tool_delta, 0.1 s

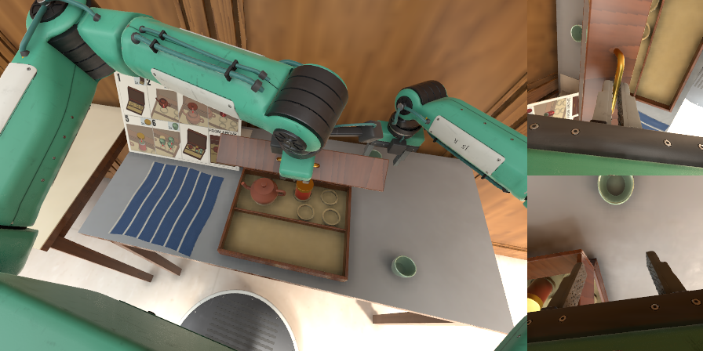R 320 570 403, -1 100 -1, 98 1 -22, 76. L 57 388 270, 7 94 33, -20 33 -92, 8. Base. Camera 1507, -2 85 52, 100 2 0

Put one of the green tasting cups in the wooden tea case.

R514454505500500500500 L499549510504500500500 B500500500
